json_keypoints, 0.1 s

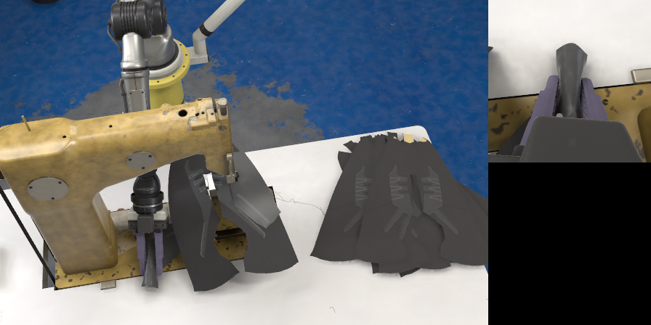R 542 -68 782, 64 -12 -76, -19 -98 -1, 24. Camera 1203 78 2036, -58 6 -81, 16 99 -4
{"arm": {"points": [465.9, -54.0, 873.7, 546.3, -46.5, 782.2, 538.0, -89.5, 782.0]}}

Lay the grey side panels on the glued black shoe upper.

{"arm": {"points": [453.4, -53.5, 894.9, 533.0, -46.0, 802.9, 525.5, -88.2, 802.9]}}
